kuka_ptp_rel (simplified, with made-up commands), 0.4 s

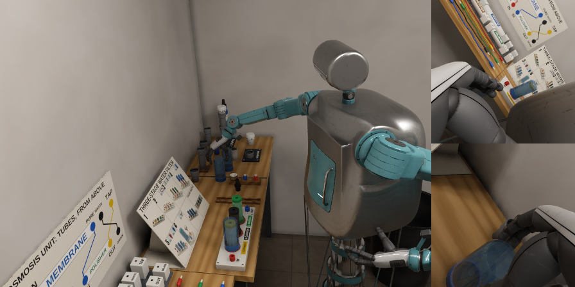R joints 5 69 -11 56 104 -41 -45, 390 -657 116, 0 0 -100, 100 -1 0, 69, tips 15 5 124, 23 88 125, 6 89 125. L joints -66 -13 38 121 118 -82 -12, 63 203 218, 24 -97 3, -91 -22 34, 96, tips 15 12 123, 21 -106 124, 4 -106 125. Torso joints 419. Base. Camera 588 1044 1017, -10 -90 -42, -98 15 -9

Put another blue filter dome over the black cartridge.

R: PTP_REL {A1 0.77, A2 -0.96, A3 -0.35, A4 -0.89, A5 -0.60, A6 0.34, A7 -0.75}
R: GRIP(61.7)
R: SET_thumb({thumb_x 0.0, thumb_y 6.7, thumb_z 0.0})
R: SET_index({index_x 0.0, index_y -6.2, index_z 0.0})
R: SET_middle({middle_x 0.0, middle_y -6.5, middle_z 0.0})
